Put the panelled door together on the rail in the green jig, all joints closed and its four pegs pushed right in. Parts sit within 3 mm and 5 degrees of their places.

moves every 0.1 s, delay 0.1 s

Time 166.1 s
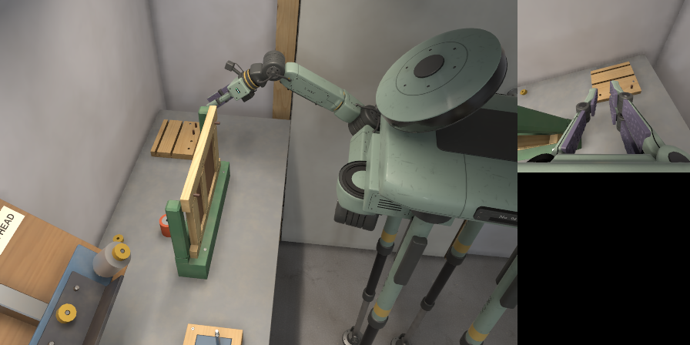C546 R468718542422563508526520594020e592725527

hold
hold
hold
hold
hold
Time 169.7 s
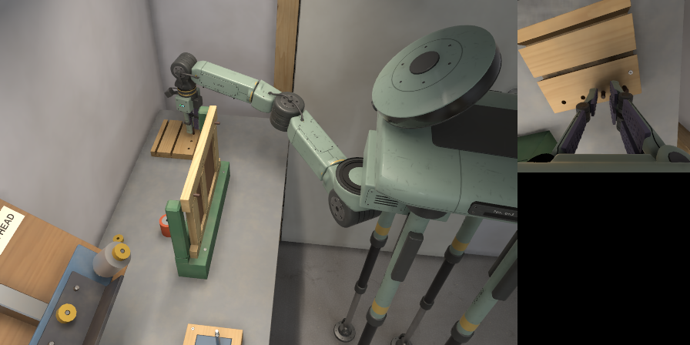C546 R446755553500600500537500593020e527709517

R500505500
R500502500
hold
R500500500500500500480
hold
hold
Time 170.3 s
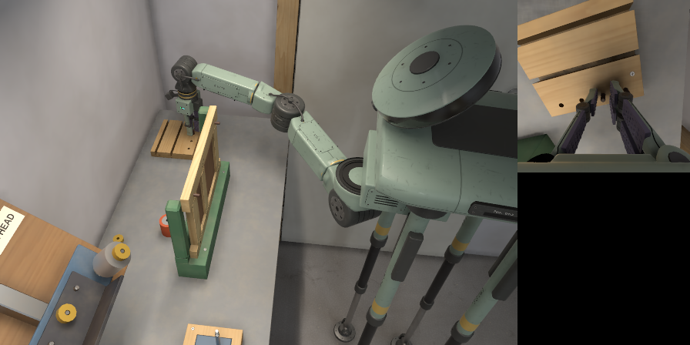C546 R446756553500600500537500593019e527710518

hold
R500500500
hold
hold
hold
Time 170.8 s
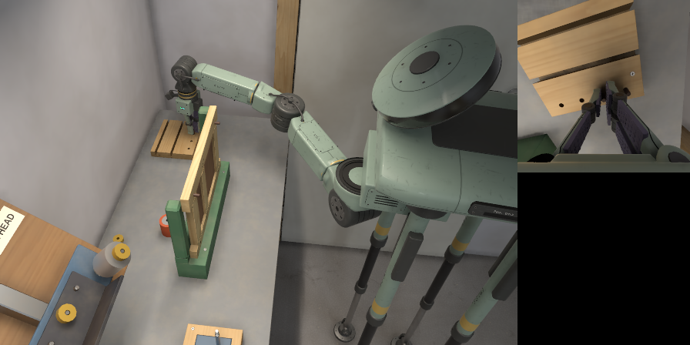C546 R446756553500600500537500593007e527710518

hold
hold
R500492500
R500484500500499500500
R500483500500499501500
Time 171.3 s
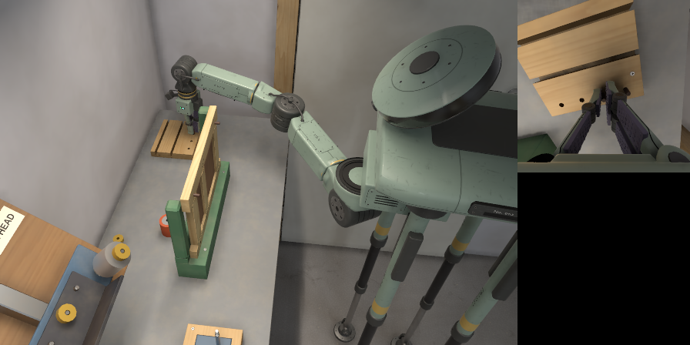C546 R446755553500600500537500593007e527710518

R501489500501499502500
R502492500502498505500
R504492500503496508500
R506491500504495512500
R507490500506493515500
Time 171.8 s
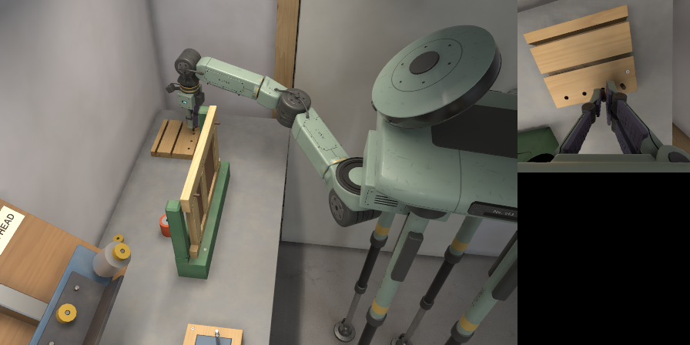C546 R446749553493600503533499594007e533707520

R507490499506493516500
R508490498507492516500
R509490498507492516500
R509491497507493515500
R509491496507493516500
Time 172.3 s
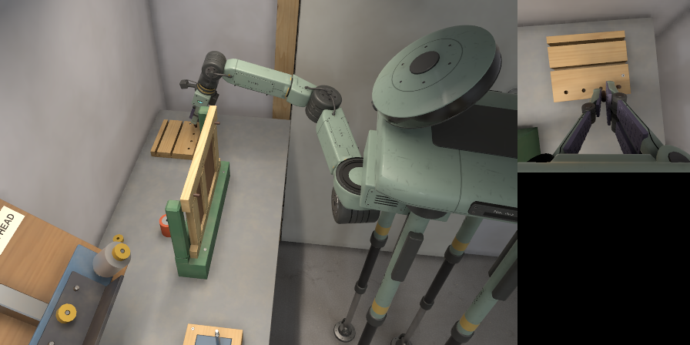C546 R451743552461591514520494598007e563712528

R509492495507492516500e538523504
R510493494508492515500
R509495493508493515500
R509496492507494514500
R509497492506495513500
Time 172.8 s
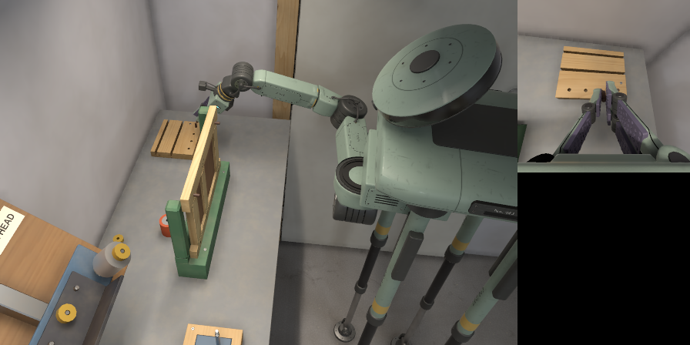C546 R456739549435573519510483598007e583724529

R507498494505496509500
R504498496503497506500
hold
hold
hold
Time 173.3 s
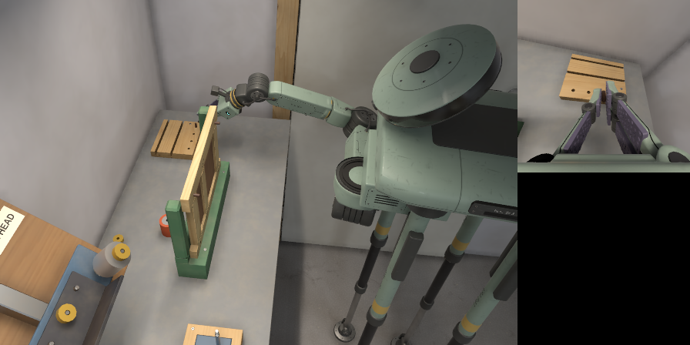C546 R459738547425563520507478597007e589730527

hold
hold
B497503500
B489509500
R501499499 B478518500
B468526500
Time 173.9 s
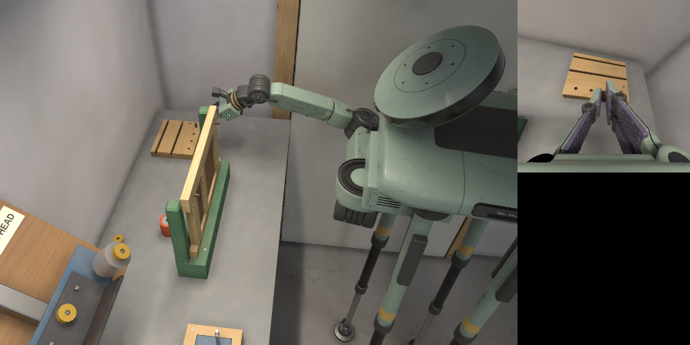C546 R461739544425564519507479597007e591730526

R501498499501500500500 B461532501
B457535501
B457535500
B461532500
B468527500
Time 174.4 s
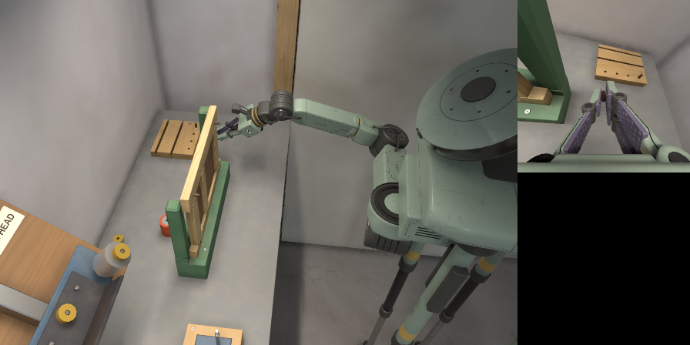C546 R478738521425563520507478597007e607729505

R500501500 B478519501
B488510500
hold
hold
hold
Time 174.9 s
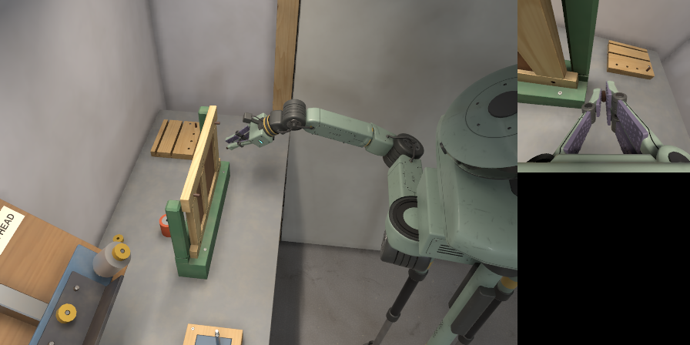C546 R485738513425563520507478597007e616729494

hold
hold
hold
R502500498501499502500
R504500495503498505500
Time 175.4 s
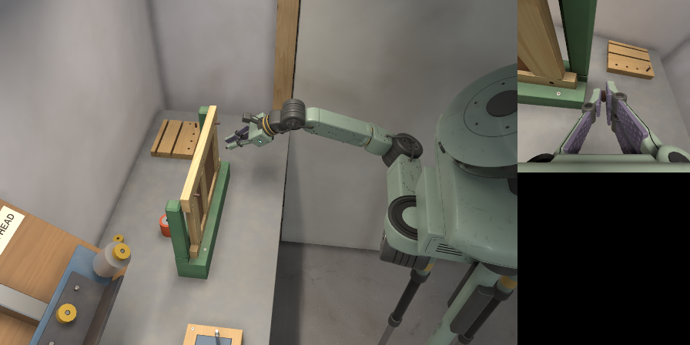C546 R485738513425563520507477597007e616730494

R507500492505496510500
R509501489507495513500
R510502485508494515500
R510503482508494515500
R509506480508494515500
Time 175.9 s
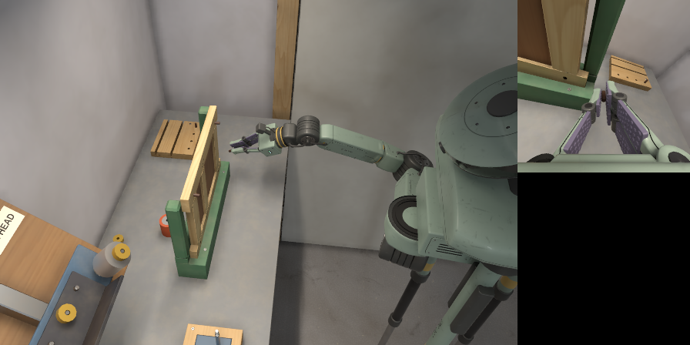C546 R489739507412544519505467594007e626743489

R507508478508494516500
R504510476508494516500
R501511475508494516500
R496511476508495515500
R493510479507497513500
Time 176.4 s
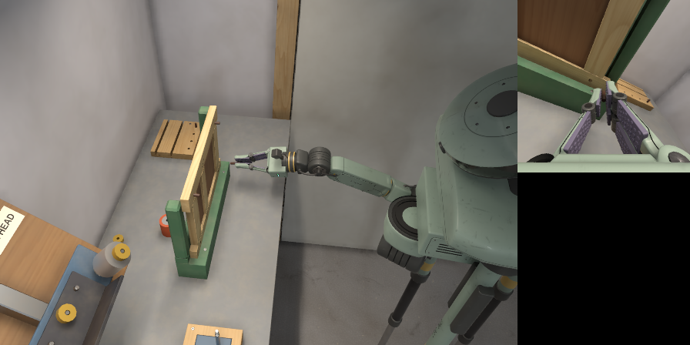C546 R492743494402513514507455589007e634767476

R493507486504498508500
R495504493502498505500
R497503497
R498502498501500501500
hold
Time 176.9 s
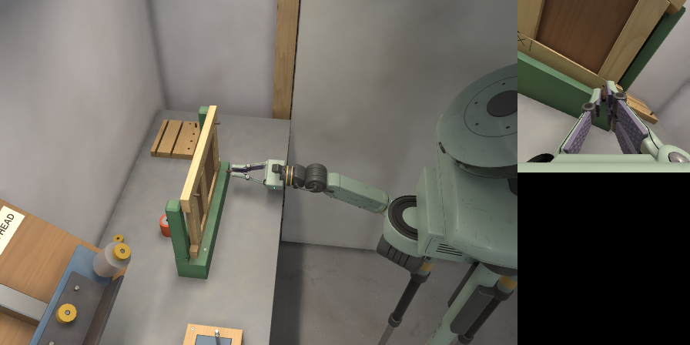C546 R489746489401501511510450586007e633778469

hold
R500500500
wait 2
R500501500500499502500
R500502501501498504500
R501502501501497505500
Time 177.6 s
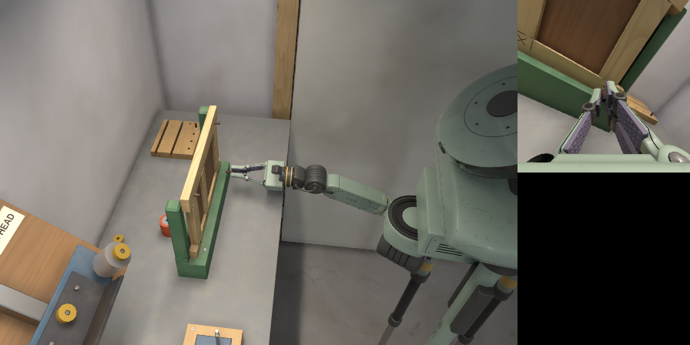C546 R489746488401499511510450586007e633778468

R501502501500497505500
R501502502500497504500
R501502501501497504500
R501502501501498504500
R501502501500499503500
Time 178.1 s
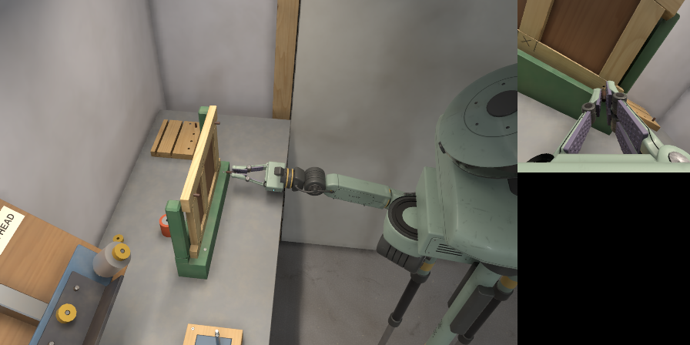C546 R489747489401491506510450586007e638769473

R500501501500499502500
hold
R500500500
hold
hold
